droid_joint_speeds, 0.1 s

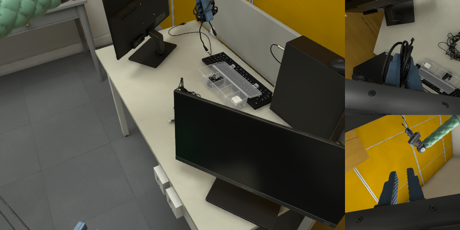R joints 85 53 -96 134 -122 -8 -152, 559 47 545, 9 100 3, -99 9 11, 17. L joints 139 104 -119 110 -84 89 66, 567 704 533, 35 -22 -91, -76 50 -41, 9. Torso joints 823. Camera 742 -66 951, -25 65 -72, 95 31 -5

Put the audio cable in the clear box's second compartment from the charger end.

[0.03, 0.00, 0.00, 0.00, 0.01, 0.00, 0.02, 0.84, -0.27, -0.08, -0.06, -0.39, -0.24, -0.08, -0.77, 0.93, -0.014]
